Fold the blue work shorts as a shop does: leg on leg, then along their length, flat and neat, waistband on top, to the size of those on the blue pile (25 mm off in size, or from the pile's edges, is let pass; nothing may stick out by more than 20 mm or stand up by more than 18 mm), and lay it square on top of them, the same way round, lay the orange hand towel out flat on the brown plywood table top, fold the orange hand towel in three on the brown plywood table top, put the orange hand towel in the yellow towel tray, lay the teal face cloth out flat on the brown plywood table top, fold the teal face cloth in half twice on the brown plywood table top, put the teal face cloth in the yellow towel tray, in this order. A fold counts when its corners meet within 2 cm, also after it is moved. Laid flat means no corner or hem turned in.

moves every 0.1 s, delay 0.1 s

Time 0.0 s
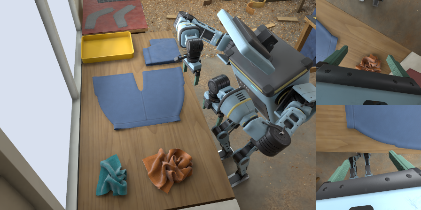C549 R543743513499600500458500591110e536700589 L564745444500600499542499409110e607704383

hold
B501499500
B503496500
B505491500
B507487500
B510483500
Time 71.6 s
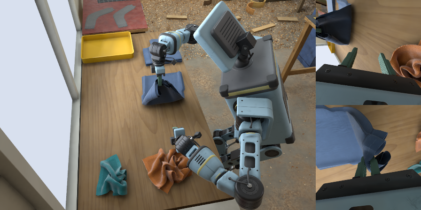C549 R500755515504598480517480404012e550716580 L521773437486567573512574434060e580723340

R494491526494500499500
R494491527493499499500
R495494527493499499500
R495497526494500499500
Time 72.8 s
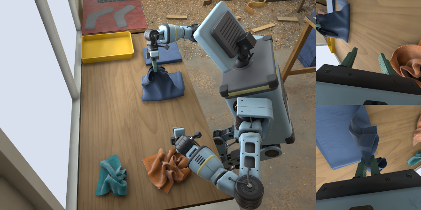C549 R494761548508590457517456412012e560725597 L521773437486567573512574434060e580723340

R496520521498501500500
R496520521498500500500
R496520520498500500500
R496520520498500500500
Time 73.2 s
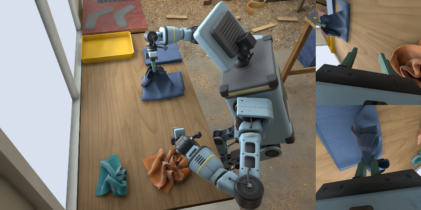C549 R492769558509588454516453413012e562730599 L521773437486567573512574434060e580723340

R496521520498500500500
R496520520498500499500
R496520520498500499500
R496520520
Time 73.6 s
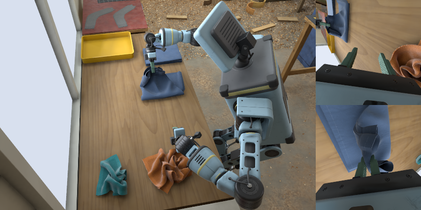C549 R490778566510587451516450415012e562734598 L521773437486567573512574434060e580723340

R496520521499500500500
R496519522499500500500
R496519522499500500500
R495518520
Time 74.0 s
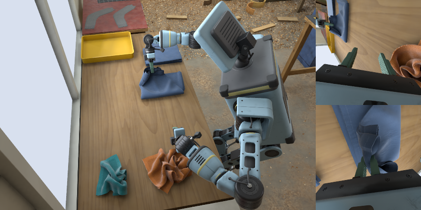C549 R488787576510585449516448416012e560737595 L521773437486567573512574434060e580723340

R496516518500500500500
R497511513500500500500
R499505507
R500501502
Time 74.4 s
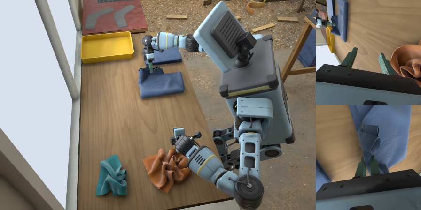C549 R487793582510585448516447417012e555738588 L521773437486567573512574434060e580723340

R500500501
hold
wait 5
R500499498500500500510
R500497497500500500512
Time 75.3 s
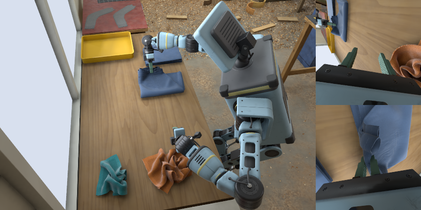C549 R487793582510585448516447417012e554738587 L521773437486567573512574434060e580723340

R501497496
R501497496500500501524
R501497496501500501500
R500497496
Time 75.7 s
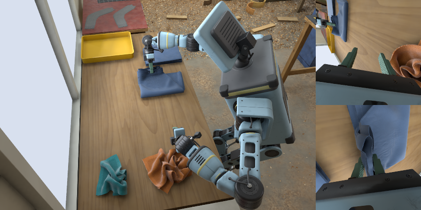C549 R487792581510585448516447417032e556738590 L521773437486567573512574434060e580723340

hold
hold
hold
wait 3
R499501506503500501503
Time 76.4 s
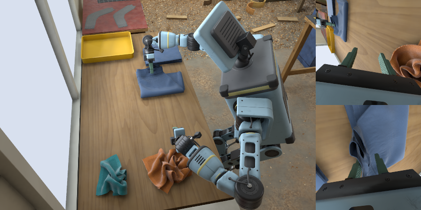C549 R487791580510585449516448416036e557738592 L521773437486567573512574434060e580723340

R498502514507500501505
R496502522512500502500
R495502526515500503503
R495502527516500503500
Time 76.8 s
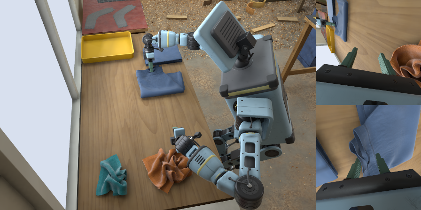C549 R486792587508592461517460410044e557736592 L521773437486567573512574434060e580723340

R495500524516500503504
R497493516513500504500
R499487507509501505504
R502478502507501506500
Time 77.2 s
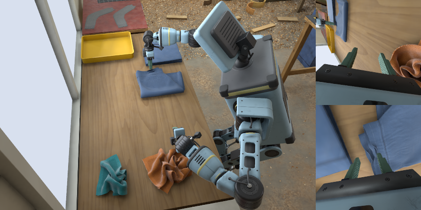C549 R485790595503598480519480404052e559733595 L521773437486567573512574434060e580723340

R503471499506501506504
R504471498505500506500e516482518
R505476497504500505500e515485515
R507480496503500505500
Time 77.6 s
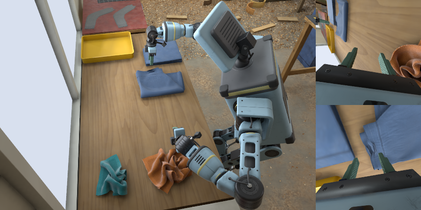C549 R486779595493599490519491402056e566727604 L521773437486567573512574434060e580723340

R508482494503500504500
R510483491503500504500
R512484488503500504503
R514485486503500505500
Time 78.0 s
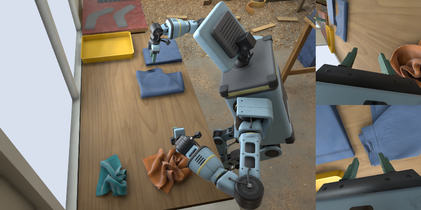C549 R490771592486599495519497402056e572723609 L521773437486567573512574434060e580724340

R515486485503500505500
R517487483502500504500
R519488481502500504500
R521491479503500504500
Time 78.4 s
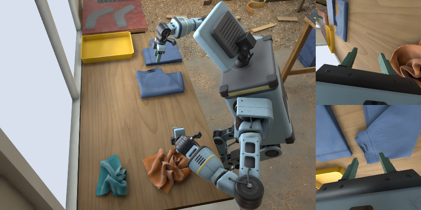C549 R497765585479598499519503402059e578721614 L521773437486567573512574434060e580724340

R521493478503500504500
R518495481502500503500
R514497487501500502500
R507499493
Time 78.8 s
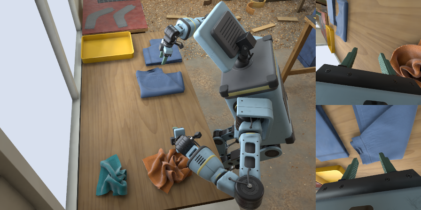C549 R505762576473596503518508402059e583720617 L521773437486567573512574434060e580724340

R502500498
hold
R500500500
R500500500500500500496
R496503500500500499500
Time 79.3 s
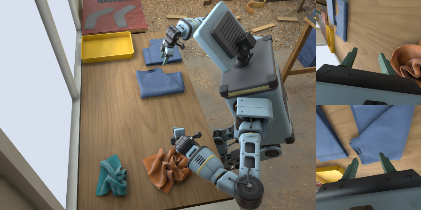C549 R506762575473596503518508402059e584720617 L521773437486567573512574434060e580724340

R492507501500500498490
R487512502500500497500
R484516503499500497491
R483518503499500496500
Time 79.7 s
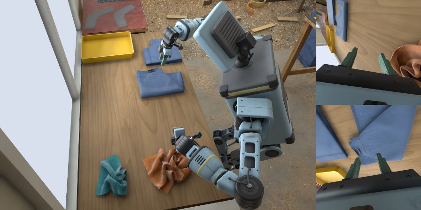C549 R503765576476597503519508402045e581721615 L521773437486567573512574434060e580724340

R484518503499500496490
R485517503499500496500
R486518503499500497490e488503491
R487519503499500497500
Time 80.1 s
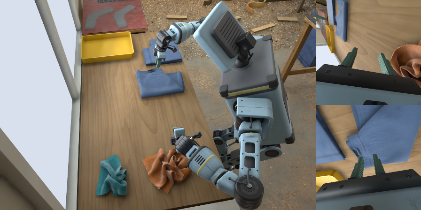C549 R496773577482598501519505402026e574724611 L521773437486567573512574434060e580724340

R488519504499500496492
R490520504499500496500
R491520504499500497494
R491520504500500497500
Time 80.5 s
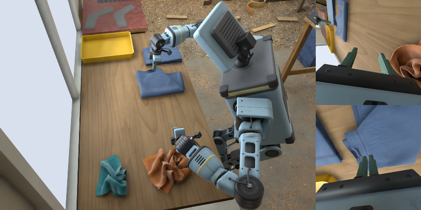C549 R491781579488599499519502402006e569726607 L521773437486567573512574434060e580724340

R492521504500501496500
R493523503500500497500
R494523504500500498500
R495519508501500498500
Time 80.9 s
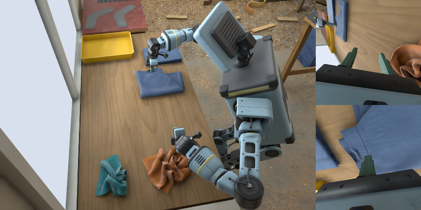C549 R487790580493600499519500402000e565731602 L521773437486567573512574434060e580724340

R495513513501500498500
R495508518
R495505521500500499500
R495502519
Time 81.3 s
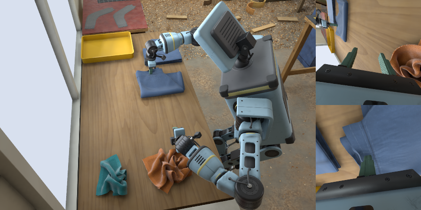C549 R485797586496600500519500402000e563733600 L521773437486567573512574434060e580724340

R496501514
R498501508
hold
hold
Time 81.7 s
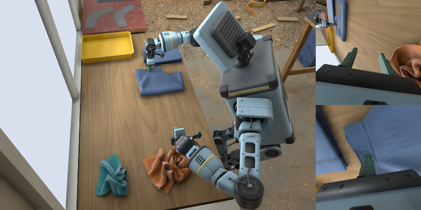C549 R484797591497600499519500402000e562734598 L521773437486567573512574434060e580724340

hold
R500501500
R500502500
R500504501
R500504501
R500504500
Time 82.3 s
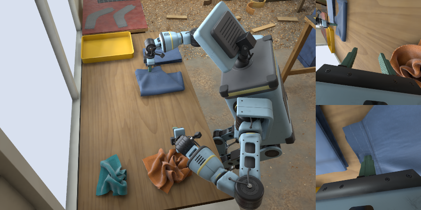C549 R484798592496600499519500402000e562734598 L521773437486567573512574434060e580724340

hold
R500504500
hold
hold
R500505500
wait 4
R500495502500500500510
R500488503500500500514
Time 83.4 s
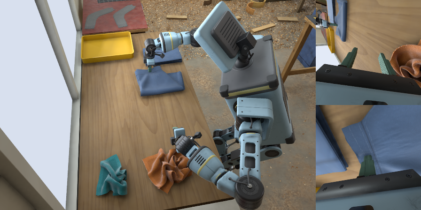C549 R484798592496600500519500402000e562734598 L522773437486567573512574434060e580724340

R499478503500500502500
R500471500501500504510
R503468497502500506500
R506470493502500507510
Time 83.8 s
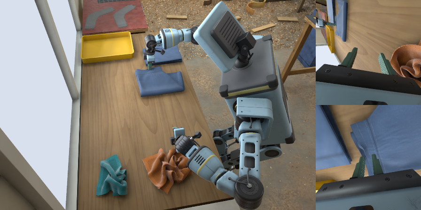C549 R483790592493600500519502402024e564730601 L521773437486567573512574434060e580724340

R510472489503499507500
R514473484503499507511
R517474479503500508500
R519476477503500507504
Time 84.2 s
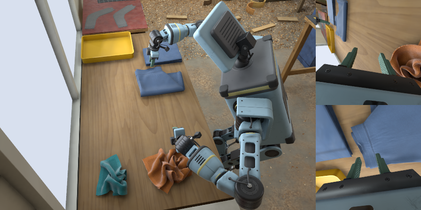C549 R488777588482598505519508402046e571725608 L521773437486567573512574434060e580724340

R518481479502499506500
R514488483501499504500
R508495490501500502500
hold
